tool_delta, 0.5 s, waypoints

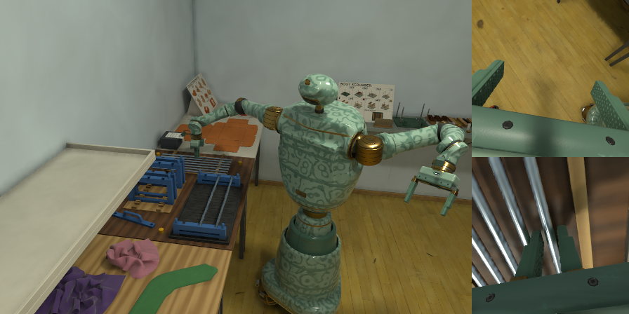R -216 976 1906, 0 100 0, 15 0 99, 19. L 630 662 967, -44 78 -45, -57 15 81, 110. Base. Camera 1004, 1 46 89, 100 -2 0

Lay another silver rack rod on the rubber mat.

R499500498500500500481 L500500500
